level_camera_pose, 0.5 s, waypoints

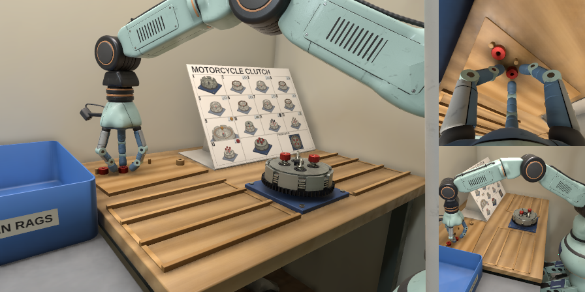R -219 230 710, 1 100 -1, 67 0 75, 31, tips 0 -23 146, 20 11 147, -20 12 147. Base. Camera 258, 1 24 97, 100 -4 0
R445558427501600499567500575031t500500500i500500500m500500500 B500500500

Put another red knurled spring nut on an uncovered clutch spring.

R445559427501600499567500575023t500504500i496498500m504498500
